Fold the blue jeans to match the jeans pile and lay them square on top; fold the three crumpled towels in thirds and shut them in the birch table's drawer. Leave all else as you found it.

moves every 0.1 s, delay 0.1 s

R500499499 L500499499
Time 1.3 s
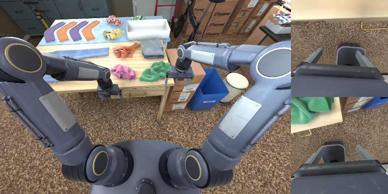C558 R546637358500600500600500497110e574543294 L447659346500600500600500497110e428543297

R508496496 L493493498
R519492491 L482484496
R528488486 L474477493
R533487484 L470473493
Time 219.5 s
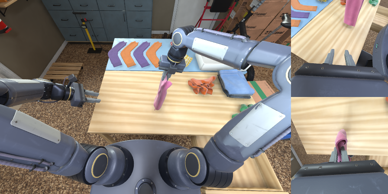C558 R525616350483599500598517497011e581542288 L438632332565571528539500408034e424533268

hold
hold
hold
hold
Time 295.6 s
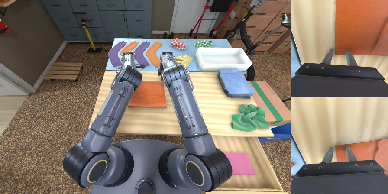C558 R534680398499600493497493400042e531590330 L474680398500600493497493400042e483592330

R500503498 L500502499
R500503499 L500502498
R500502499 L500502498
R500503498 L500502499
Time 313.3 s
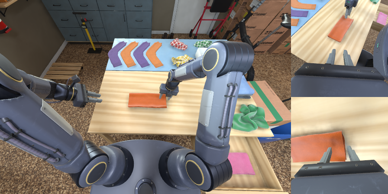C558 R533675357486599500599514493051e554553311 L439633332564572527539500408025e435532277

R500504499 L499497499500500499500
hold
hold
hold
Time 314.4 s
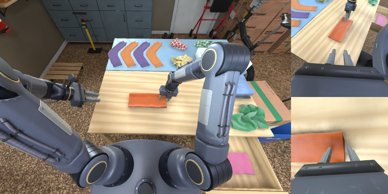C558 R533677356486599500599514497051e555555313 L437632332565571527539500408025e434532276

R500506500
R500504499
hold
hold
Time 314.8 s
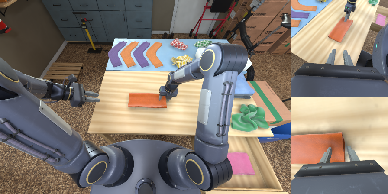C558 R533679357486599500599514497051e555556314 L437632332565571527539500408025e434532276

hold
R501500499
R500502499
R500503499
R500503500
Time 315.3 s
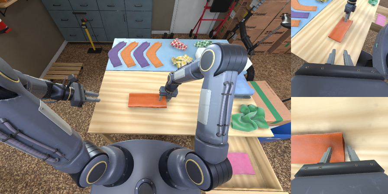C558 R533680357486599500599514497051e554556315 L437632332565571527539500408025e434532276

R500503499
R500503499
R500502499
R500502499
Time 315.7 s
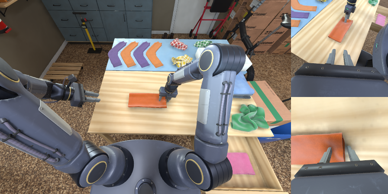C558 R533681357486599500599514497051e554557315 L437632332565571527539500408025e434532276

R500502499501500500495
hold
hold
hold
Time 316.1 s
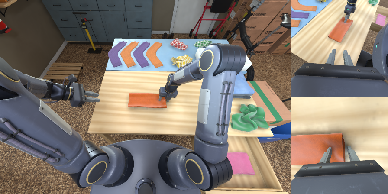C558 R533681357486599501599514497051e555557315 L437632332565571527539500408025e434532277

R500503499
hold
R500502499499500500494
R499502499500500501500
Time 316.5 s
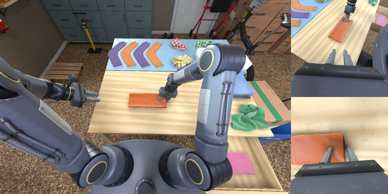C558 R533681357485599501599515497046e555557316 L437632332565571527539500408025e434532277

R499502499500500501494
R498502499500500501500
R499503499500500502493
R498502499500500502500
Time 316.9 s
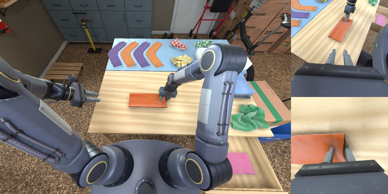C558 R532681357483599501599517497035e556558316 L437632332565571527539500408025e434532277

R499503499500501502493
R498502499
R499502499500500501493
R498503499500500502500
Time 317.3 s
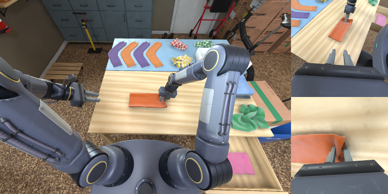C558 R531681357480598501598520496024e558558316 L437632332565571527539500408025e434532277

R499503499500500502492
R498502499500500502500
R498502499500500502492
R497503498500500502500
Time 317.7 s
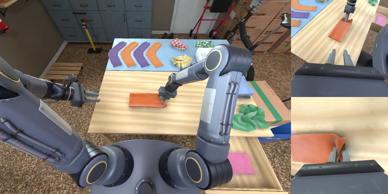C558 R530681357476597501597524497015e560559316 L437632332565571527539500408025e434532277

R498502498500500501494
R499502498500500501494
R499502498500500500494
hold
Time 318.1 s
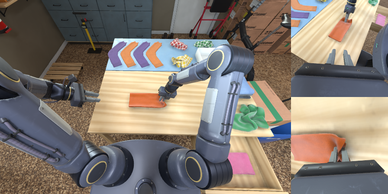C558 R529681357474597501596526497012e562559316 L437632332565571527539500408025e434532276

hold
R500503499
hold
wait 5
R498491498
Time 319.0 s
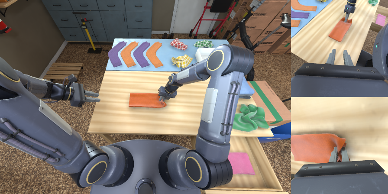C558 R529681357474597501597526497011e562559316 L437632332565571527539500408025e434532277

R496479498
R495472498500500500495
R495468499500500500495
R495467499500500500495
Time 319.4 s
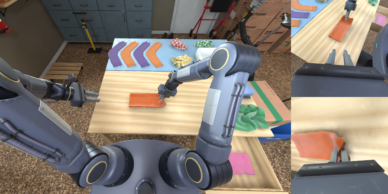C558 R528673357474597501597526497010e561554312 L437632332565571527539500408025e434532276

R494465499
R493463499
R492463499
R492463499
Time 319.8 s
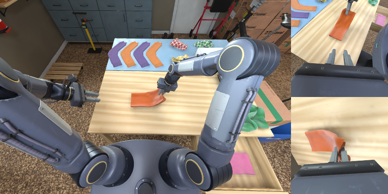C558 R525660356474597501597526497010e560546303 L437632332565571527539500408025e434532276

R493462499
R495463498
R497464497
R501465495
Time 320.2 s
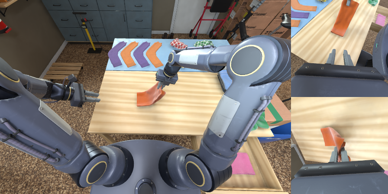C558 R522641356474597501597526497010e560540295 L438632332565571527539500408025e434532276

R504466493
R507468492
R509470491
R510473490
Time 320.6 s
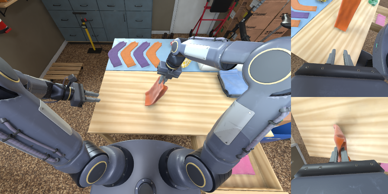C558 R523626354474597502597526497010e563536286 L437632332565571527539500408025e434532276

R510475491
R507486494
hold
hold
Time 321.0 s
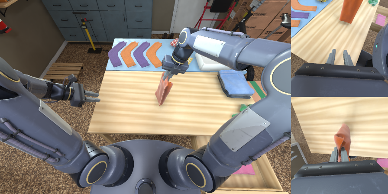C558 R527616351474597501597526497010e566534280 L437632332565571527539500408025e434532277

R500499499
hold
hold
hold
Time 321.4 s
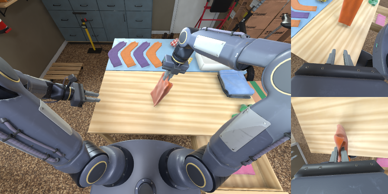C558 R527616351474597501597526497010e566534280 L437632332565571527539500408025e434532276

hold
hold
hold
hold
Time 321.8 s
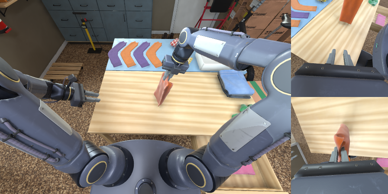C558 R527616351474597501597526497010e566534280 L437632332565571527539500408025e434532276

hold
hold
hold
hold
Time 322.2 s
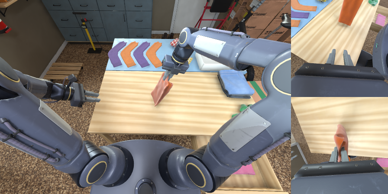C558 R527617351474597501597526497010e566534280 L437632332565571527539500408025e434532276

hold
hold
hold
hold
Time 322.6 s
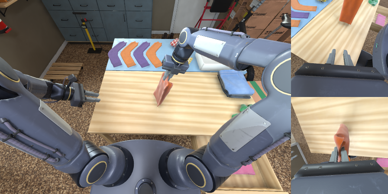C558 R527617351474597501597526497010e566534280 L437632332565571527539500408025e434532276

hold
hold
hold
hold
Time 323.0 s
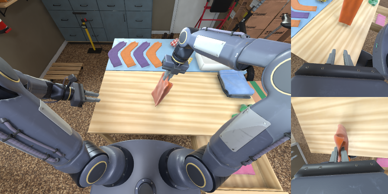C558 R527617351474597501597526497010e566534280 L437632332565571527539500408025e434532276

hold
hold
hold
hold
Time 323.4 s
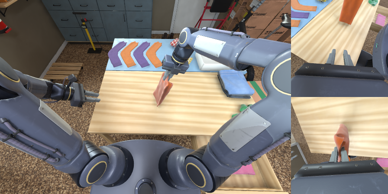C558 R527617351474597501597526497010e566534280 L437632332565571527539500408025e434532276

hold
hold
hold
hold
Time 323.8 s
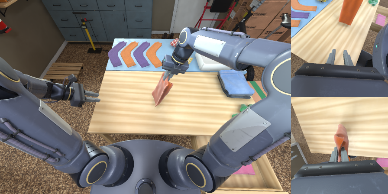C558 R527617351474597501597526497010e566534280 L437632332565571527539500408025e434532276

hold
hold
hold
hold
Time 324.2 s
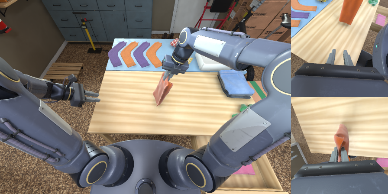C558 R527617351474597501597526497010e566534280 L437632332565571527539500408025e434532276

hold
hold
hold
hold
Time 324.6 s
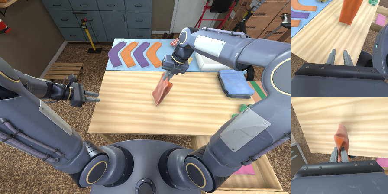C558 R527617351474597501597526497010e566534280 L437632332565571527539500408025e434532276

R511497495
R521495490
R525494487
R526494487499500500500
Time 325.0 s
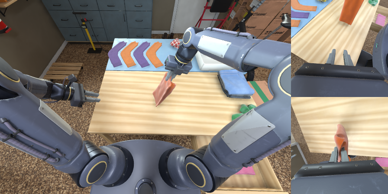C558 R530616349474597501597526497010e569534277 L438632332565571527539500408025e434532276

R526495486
R526495485
R526494484
R526494483500500501500
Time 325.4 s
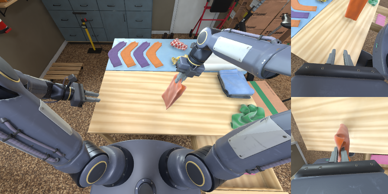C558 R542613343474597501596526497010e573533269 L437632332565571527539500408025e434532276

R526495482
R527496481
R527496480
R526497479
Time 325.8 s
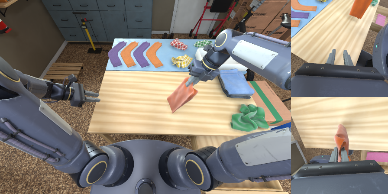C558 R553612337473596501596527497010e577533260 L437632332565571527539500408025e434532277

R525498479
R526498478
R527498477500500501500
R526499476
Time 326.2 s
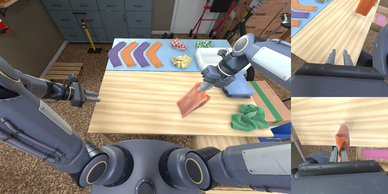C558 R566611327473596501596527497010e580533250 L437632332565571527539500408025e434532277

R525500474
R526500472
R526500470499500501500
R526501469
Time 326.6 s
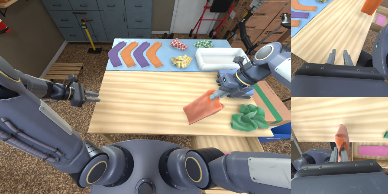C558 R577611316472596501596528497010e581534240 L437632332565571527539500408025e434532277

R524502469
R523501469500500501500
R521501468e499507476
R519502468
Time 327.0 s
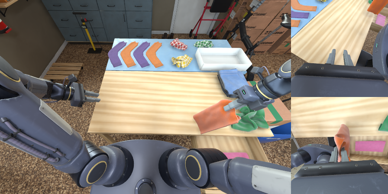C558 R588611302470595501595530497010e580536230 L437632332565571527539500408025e434532277

R516503469
R513503469500500501500
R509504468
R508507466
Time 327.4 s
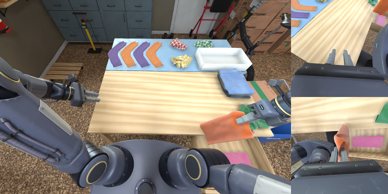C558 R595613288469595501595531497010e578539220 L437632332565571527539500408025e434532277

R507511465499500501500
R505514465
R504516467500500501500
R503518470500500501500
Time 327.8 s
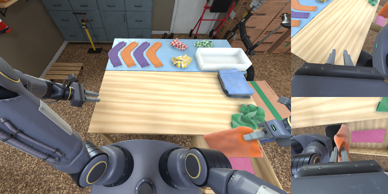C558 R598617273468595501595532497010e574543210 L437632332565571527539500408025e434532277

R502519478499500501500
R501521485499500501500
R500522491
R500523495
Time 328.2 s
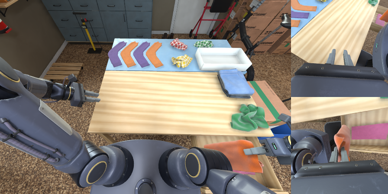C558 R599626263466594500594534497010e572545206 L437632332565571527539500408025e434532277

R499525498e508500505
R499527498e510499507
R499527499
R499525499
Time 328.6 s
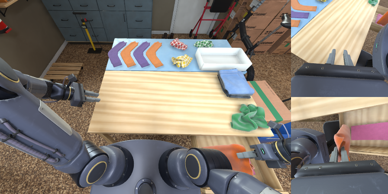C558 R599638262466594500594534497010e576544209 L437632332565571527539500408025e434532277

R499516499
hold
hold
hold
